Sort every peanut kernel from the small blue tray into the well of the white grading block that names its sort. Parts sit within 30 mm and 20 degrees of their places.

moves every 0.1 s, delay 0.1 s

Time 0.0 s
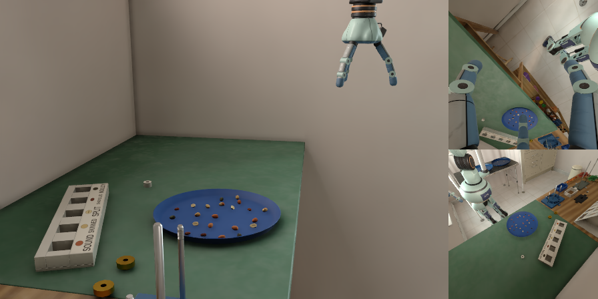C515 R585528529501600500519500402142t500418647i571541647m429541647e629422468

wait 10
B504500500
B514501500
B527503500
B539505500
B550506500
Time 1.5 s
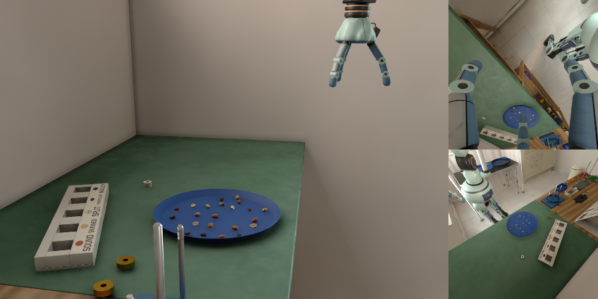C515 R578528527500600500519500402142t500418647i571541647m429541647e624422466

B557506500
B561506500
B562506500
B559506500
B554506500
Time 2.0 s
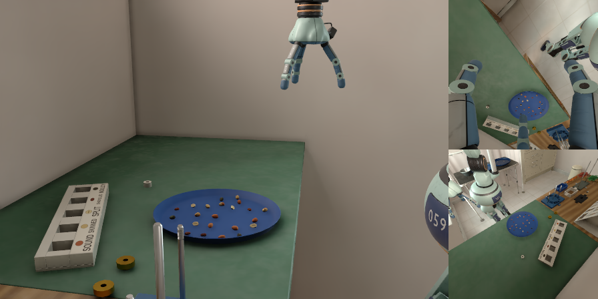C515 R543528516501600500519500402142t500418647i571541647m429541647e588422455

B545505500
B534504500
B522502500
hold
hold
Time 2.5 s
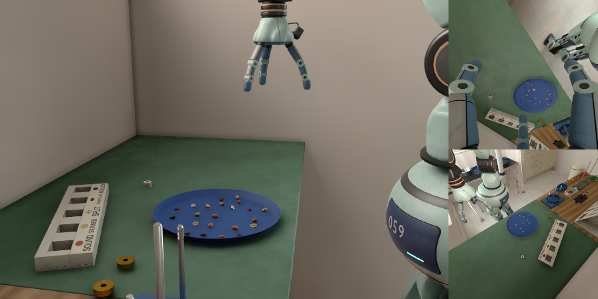C515 R527528511501600500519500402142t500418647i571541647m429541647e573422450

hold
hold
hold
hold
hold
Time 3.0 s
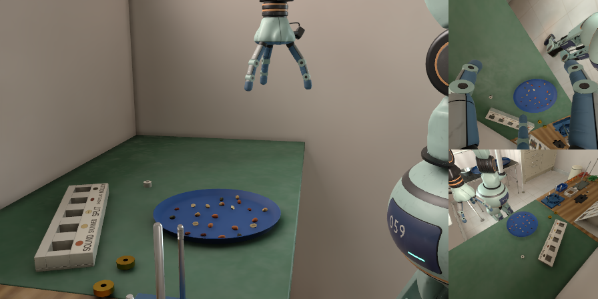C515 R528528512501600500519500402142t500418647i571541647m429541647e573422450

hold
R497505496500502500500t500512500i490494500m510494500
R494511492500504500500
R492517488500506500500t500511500i491495500m509495500
R489521484500507500500t500507499i491495499m509495499
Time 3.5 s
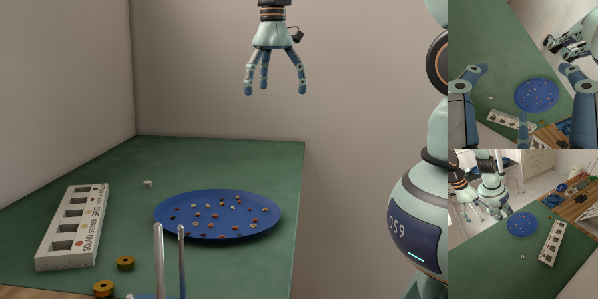C515 R526532509501600500514500401124t500430647i561535647m439535647e571423451

R488524481500508500500t500506500i491495500m509495500
R487526481500508500500t500505500i491495500m509495500
R487527481500508501500t500506500i490494500m510494500
R487527481500508501500t500507500i490494500m510494500
R487527480500508500500t500508500i490494500m510494500
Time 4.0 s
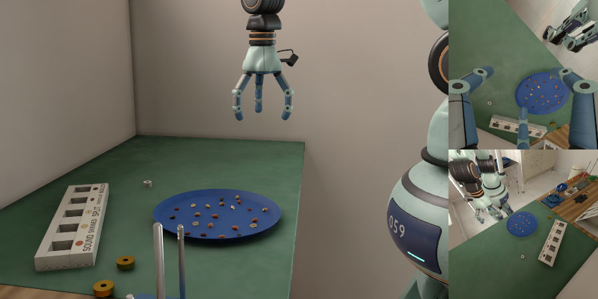C515 R519546498501600500499500400097t500440647i547527647m453527647e564426452

R486527481500508500500t500508500i490494498m510494498
R486527480499508501500t500508500i490494494m510494494
R487527480499508501500t500508500i490494490m510494490
R486526480500508500500t500508500i489494488m511494488
R485525479500508500500t500511494i490494491m510494491
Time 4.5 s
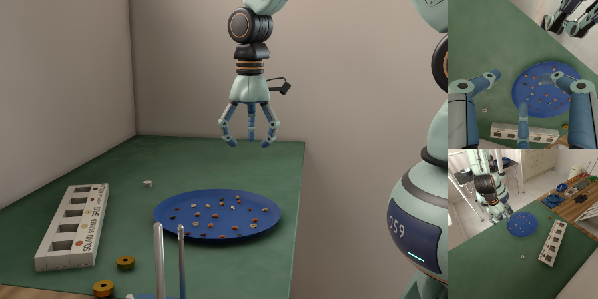C515 R512561488501600500484500401063t500452647i531517637m469517637e554431453

R485524477500508501500t500512490i490495495m510495495
R484522477500508501500t500512488i491495498m509495498
R483519476500508501500t500512491i489494500m511494500
R482518474500508501500t500509495i496497500m504497500
R482515473499507500500t500507498i496497500m504497500
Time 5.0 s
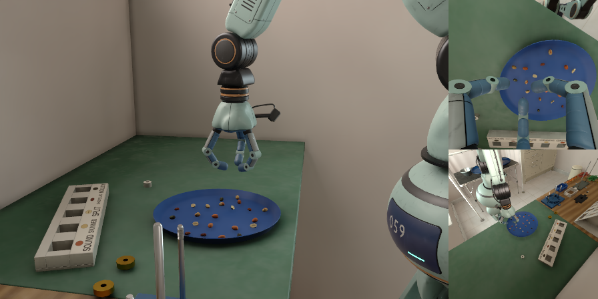C515 R502573475500600501469501405030t500471633i517510633m483510633e544438450

R481512472499507500500t500505500i497498500m503498500
R480509471500508501500t500505500
R480507471500508501500t500507500
R481506471499508500500t500507500
R480505472499508500500
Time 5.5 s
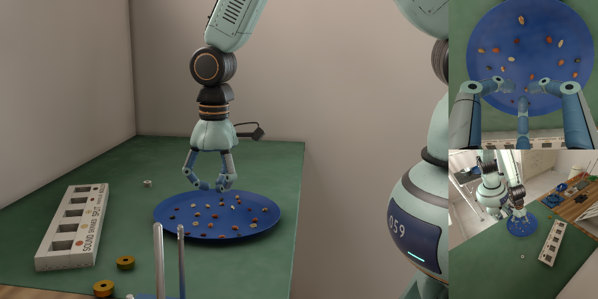C515 R493577461500600501456501410020t500479633i514508633m486508633e538442445

R482504474500508501500t500500499i498499499m502499499
R485503477500507501500t500502498i496498497m504498497
R489502484499504500500t500501499i498499499m502499499
R493502490t500504499i497498498m503498498
R496501495t500501501i502501501m498501501
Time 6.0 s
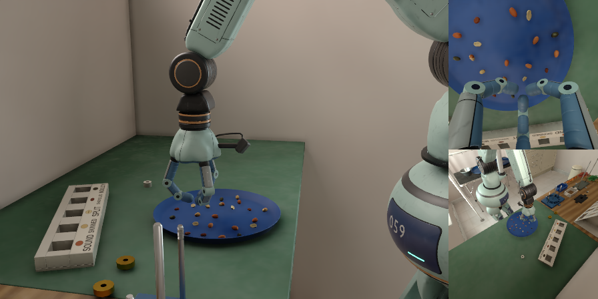C515 R484579449500600500446500416013t500483632i511506631m489506631e533446439

hold
Ri503502502m497502502
hold
R500501500
R501507501
R501513501500501500500
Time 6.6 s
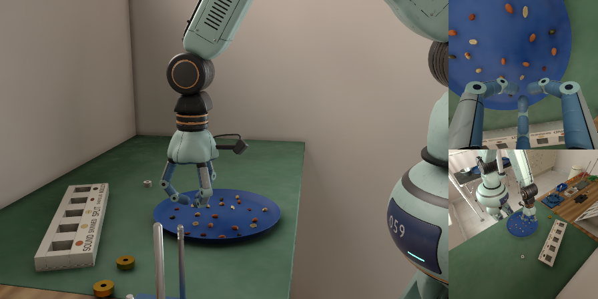C515 R484579448500600500447500415016t500484632i514508633m486508633e533446438

R501517501
R501518501
R501516501
R501513501
R500509500
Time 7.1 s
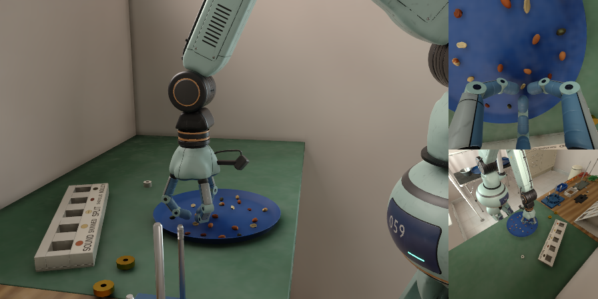C515 R484588449500600500446500416016t500484632i514508633m486508633e528452439

R500507500
R500504500
hold
Rt500505500i496498500m504498500
hold
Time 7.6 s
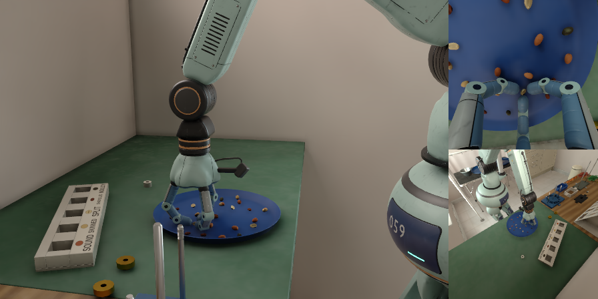C515 R485591449500600500446500416015t500485632i513508633m486508633e527453440

Rt500505500i495497500m505497500
Rt500505500i495497500m505497500
Rt500504500
Rt500500499i498499499m501499499
Ri498499498m502499498
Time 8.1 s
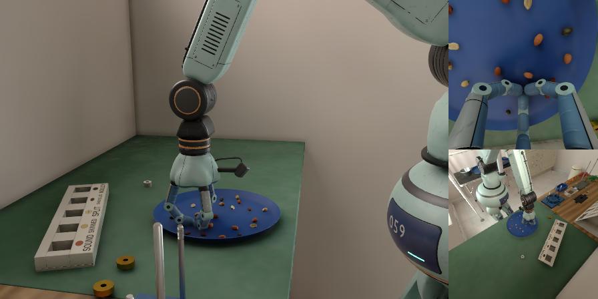C515 R485591449500600500446500416005t500490633i509506634m491505634e527453440

R500498500
R499493500t500501499
R500484500i500499499m501499499
R500479500
R500485500
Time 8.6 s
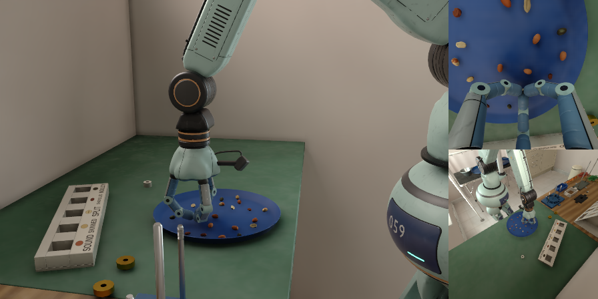C515 R484586449500600500446500416005t500489632i508505632m491505633e529451439

hold
R500500500
hold
R499499500
R491494500500499501500
R481490501501497501500
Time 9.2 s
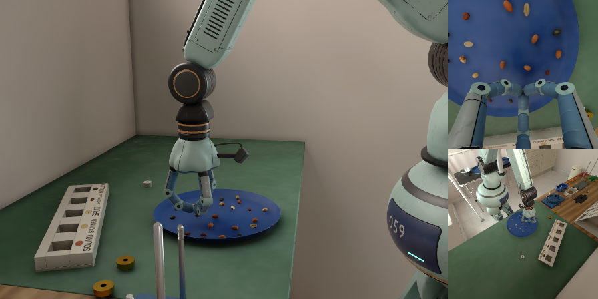C515 R484583449500600500446500416005t500489632i509505632m491505633e531448439

R468490502501496501500
R458493502500495502500
R452496502500494503500
R451498502500494503500
R451499502501495502500
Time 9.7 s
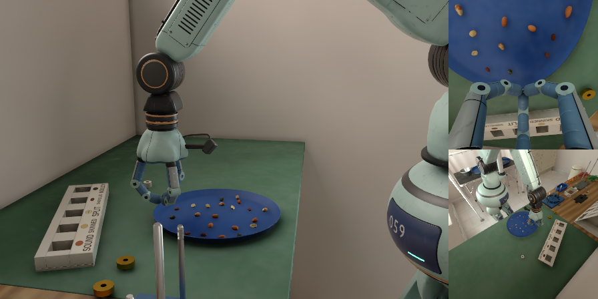C515 R466579450497600500453499412005t500489632i509505632m491505633e527453439

R451500502501495502500
R450501502500494503500
R451501502500494503500
R454503502500495503500
R457505502500495503500
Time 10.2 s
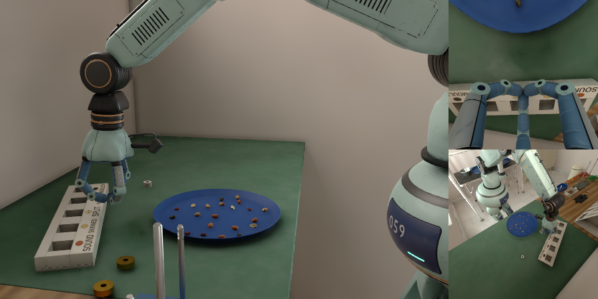C515 R437579452494600501463499407005t500489632i509505632m491505633e514476440

R467506501
R479506501
R489504501
hold
hold
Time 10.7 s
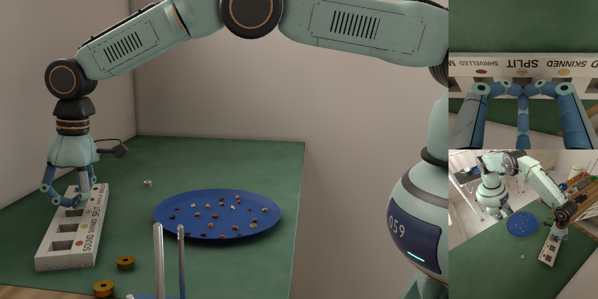C515 R424582452492600501466498406005t500489632i509505632m491505633e510490441

hold
R500504501
R500507501
R499506501
R499504500i500500501
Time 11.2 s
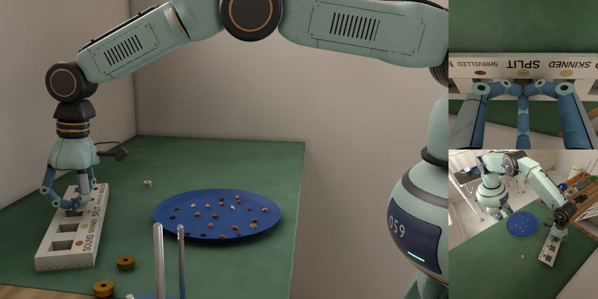C515 R424584453492600501466498406005t500489632i509505632m491505633e510491441

R500502500i500500501
R500500500t500499500i501501500m499501500
R500496500t500496500i503502499m497502500
R501494500t500495500i504502499m496502500
R507492501500504500500m496502500
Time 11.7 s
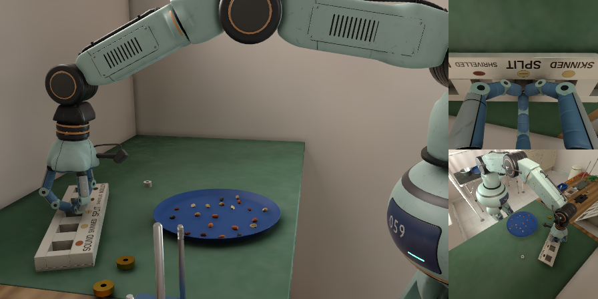C515 R424584453492600501466498406007t500488632i510505632m490506633e510491441

R514491501500509499500i502501501
R521492502500514499500i501501501
R526494503499517499500t500500501i501501501
R530496503499518498500
R531497503499518498500
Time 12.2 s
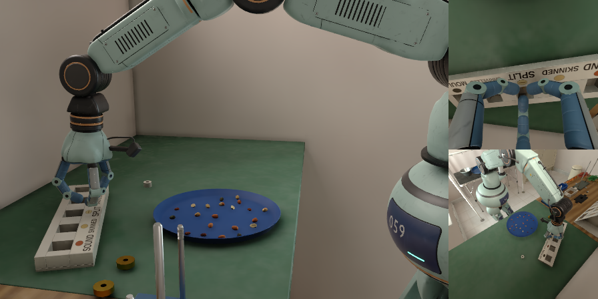C515 R432580453492600502449497414015t500484632i513507632m487508633e514477441

R532498503499518498500
R532499503499517498500
R532500503499517498500
R532501503499518498500
R531501504499518498500
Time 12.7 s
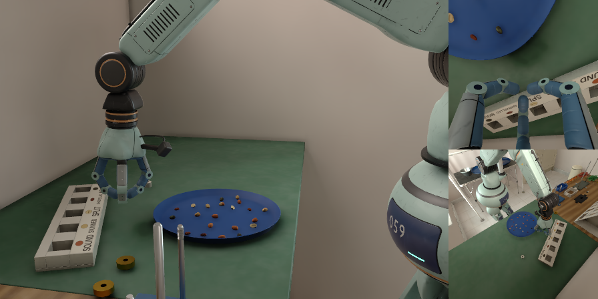C515 R451579455495600502421498438015t500485633i513508632m486508633e522461441

R531502504499518498500
R530504503499518498500
R529507502499518498500
R524509502499518498500
R518510502499517499500
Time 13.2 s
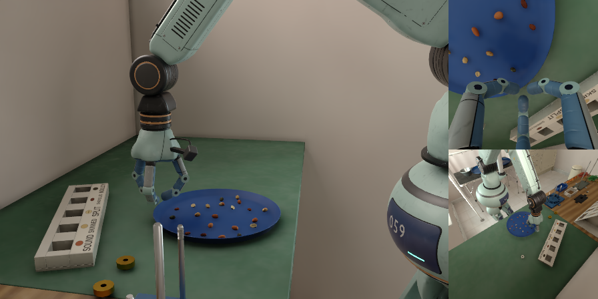C515 R468581456499600501405499469015t500485633i513508632m486508633e526455442

R511510502499514499500
R507508501500512499500
R502505500500507499500
hold
R500500500
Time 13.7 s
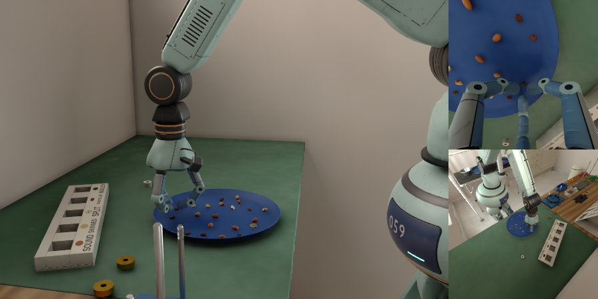C515 R472585457500600500401500489015t500485633i513508632m486508633e526455443

hold
R500501500
R500508500
R500514499500499500500t500505500i496498500m504497500
R500513499
R500509500t500505500i496498500m504498500
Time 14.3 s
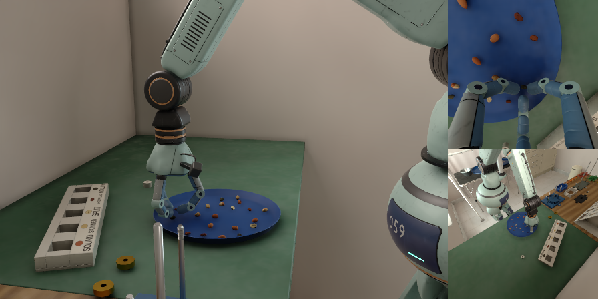C515 R472589457500600500401500488012t500487633i512507633m488507633e524458443

Rt500505500i496497500m505498500
R500502500t500505500i496497500m505498500
Rt500500499i499499499m501499499
R500500500t500502497i496498496m503498496
R500498500i495498495m504497495
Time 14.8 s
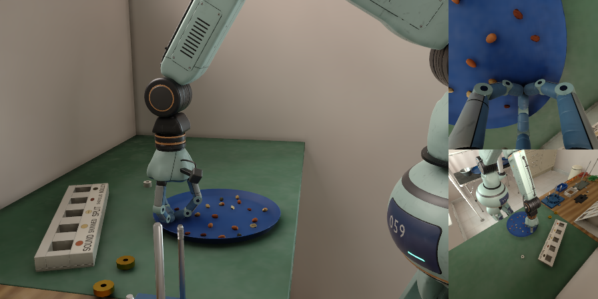C515 R472591457500600500401500488004t500491633i509505633m491505633e523459443

R500493500t500504498i495498497m505497497
R500484500t500504498i495497497m506497497
R500479500
R500485500i494497496m506497496
hold
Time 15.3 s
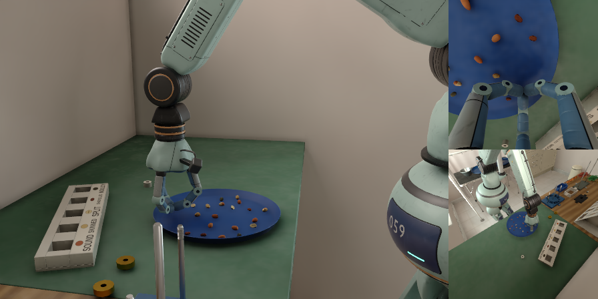C515 R472585457500600500401500488003t500491632i509505633m492504633e526455443

hold
hold
R495495503501496501500
R488491506502491502500
R480491511503486503500
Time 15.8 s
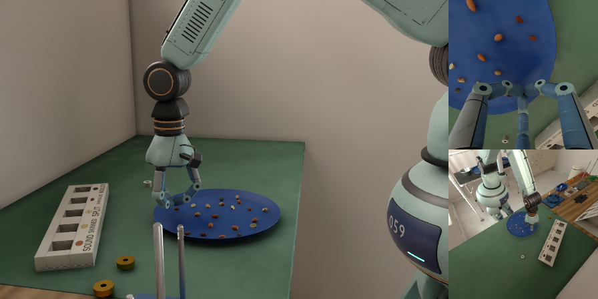C515 R471582458499600501401499484003t500491632i509505632m492504633e527454443

R474493514504483503500
R469495517504483503500
R466496518504482504500
R466498518504482504500
R466499519504482504500
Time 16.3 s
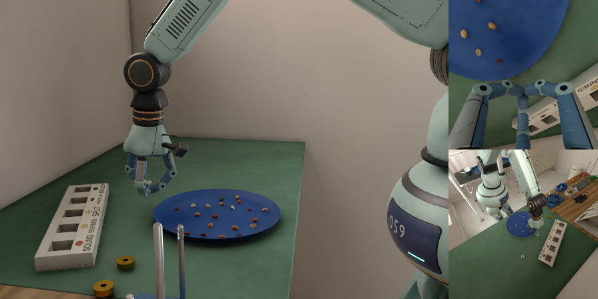C515 R455579466492599506411496454003t500491632i509505632m492504633e523460446

R466500519504483504500
R466500519504483504500
R467501518504482504500
R466501519504482505500
R466502519504482505500
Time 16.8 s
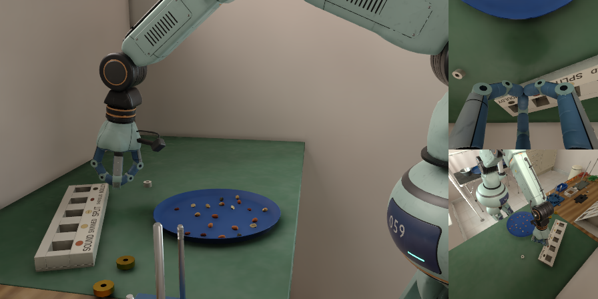C515 R438579476485598509429495429003t500491632i509505632m492504633e518470450

R466503519504482504500
R469504516504483504500
R473505514504483505500
R481506511503485504500
R488506507503489503500
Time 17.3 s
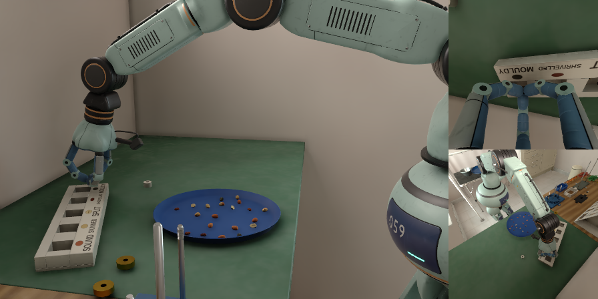C515 R420581486474596509460498409003t500491632i509505632m492504633e513489456

R495504503502494502500
hold
R500500500
hold
R500501500
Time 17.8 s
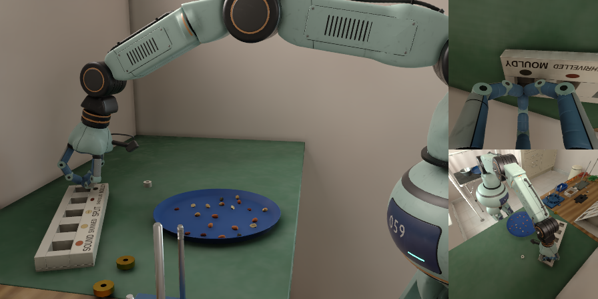C515 R418582487472596509467499406003t500491632i509505632m492504633e513491456

R500504499
R500506499t500502499i495498497m505498497
Rt500501500i498499499m502499499
R500500500t500499500i501501500m499501500
R500496500t500497500i503502500m497502500
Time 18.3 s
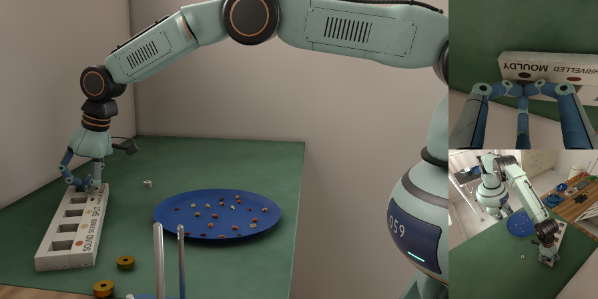C515 R418583487472596509467499406004t500491633i509505633m491505633e512492456

R502494499t500495500i505503500m495503500
R515491495500497498500t500494500
R530490490500493496500m497502500
R542491486500489494500
R549495484500488492500
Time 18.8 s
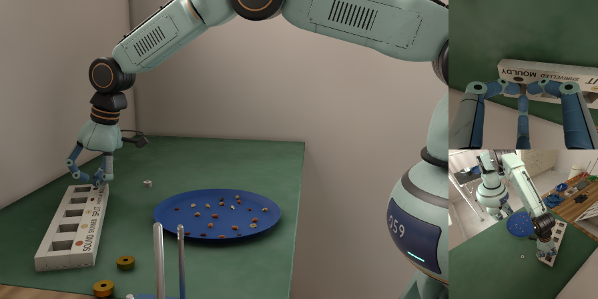C515 R426580484474596507473500404015t500485633i514508633m486508633e515481455

R552497484500487491500
R552499483500486491500
R553501483500486491500
R553502483500486491500
R551506483500487491500
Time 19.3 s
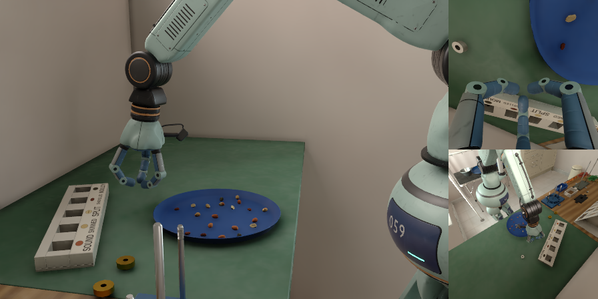C515 R455579474487599503498502400016t500484633i514508633m486508633e524461451

R547510484500487492500
R534514489500492494500
R521514494
R510510497
hold
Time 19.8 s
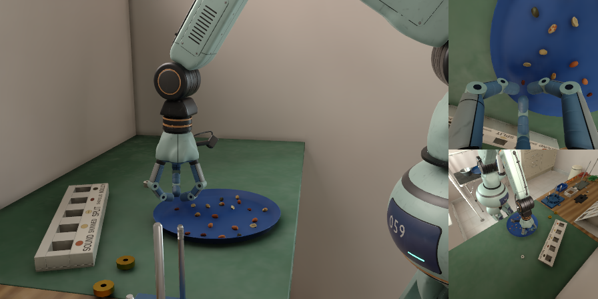C515 R474585468496600502513502401016t500484633i514508633m486508633e527454449

hold
hold
R499508501
R498516502
R499515501
R500508500
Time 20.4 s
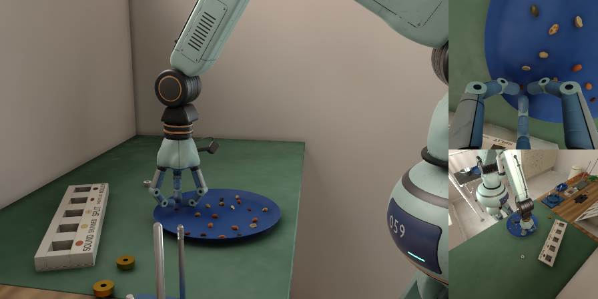C515 R474589468497600501513502401016t500484633i514508633m486508633e526457449

R500503500
hold
Rt500505500i496498500m504497500
R500501500
Rt500505500i496498500m505497500
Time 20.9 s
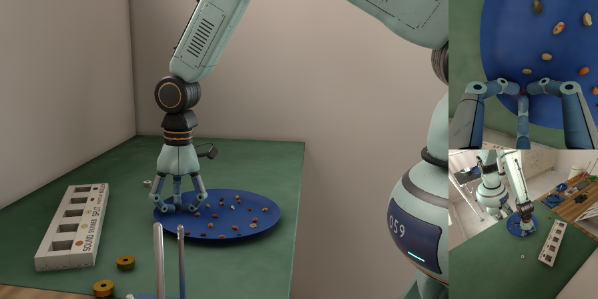C515 R474591468497600501513502401012t500487633i513507633m488507633e525459450

Rt500505500i496498500m505498500
Rt500505500i496498500m505498500
Rt500499500i496498500m500500499
Rt500501499i499499499m502499498
Ri498499498m502498498
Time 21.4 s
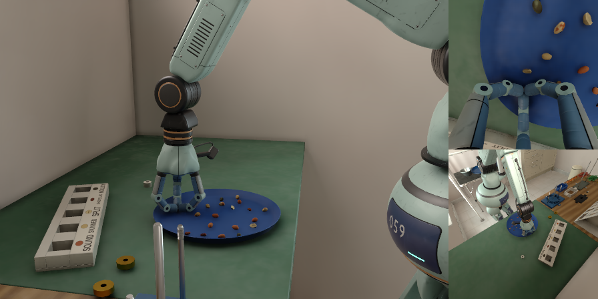C515 R474591468497600501513502401004t500491633i509505633m492505634e525458449

Rm503499499
R500498500i499499499
R500493500m502499499
R500484500
R501479500
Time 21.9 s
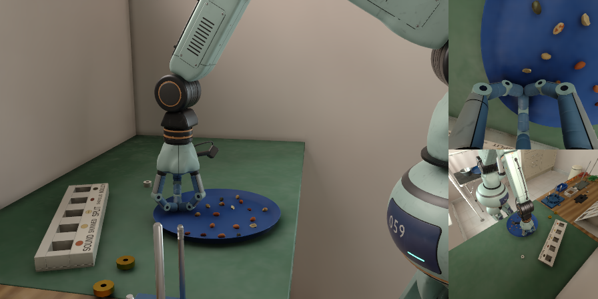C515 R474589468497600501513502401003t500491633i509505633m492505633e526456449

R501485500
hold
hold
hold
R490493500500503501500
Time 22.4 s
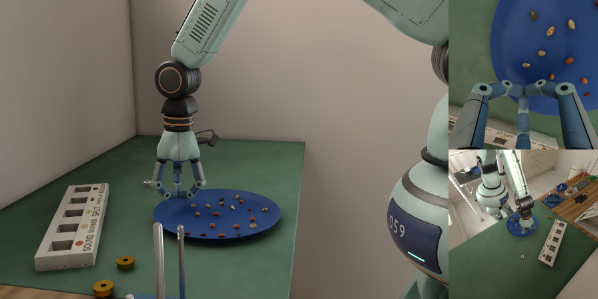C515 R474584468497600501513502401003t500491633i509505633m492505633e528454449

R478488500499507502500
R465489500499510503500
R455493501499513504500
R450496501499513505500
R449499500499513505500
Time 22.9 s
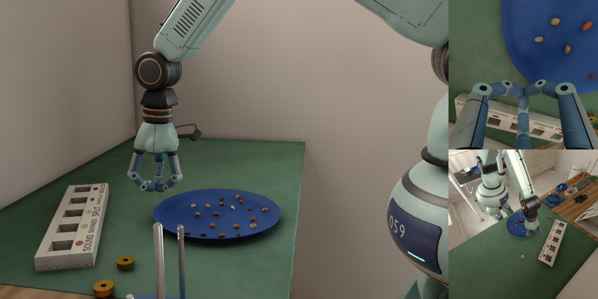C515 R457579469492600501496501400003t500491633i509505633m492505633e523460448

R448500500499513505500
R448501500499514505500
R450503500500514505500
R454506500500512505500
R465509500500507504500
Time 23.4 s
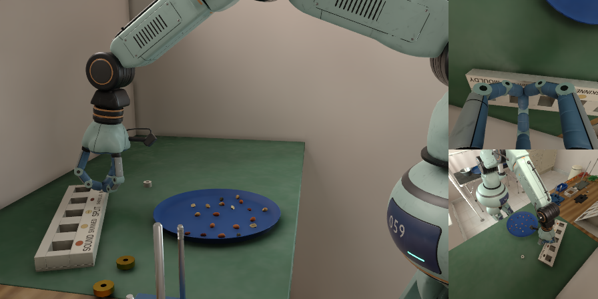C515 R432579469486599503473499404003t500491633i509505633m492505633e515476449

R477509501
R488506501
hold
hold
hold
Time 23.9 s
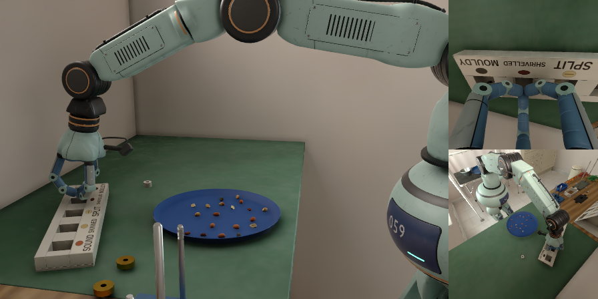C515 R421583470483598504467498406003t500491633i509505633m492505633e511490449

R500503500
R500505500
R500504500t500501500i500499500m501500500
R500500500t500499500i501501500m499501500
R500497500t500496500i503502500m497502500
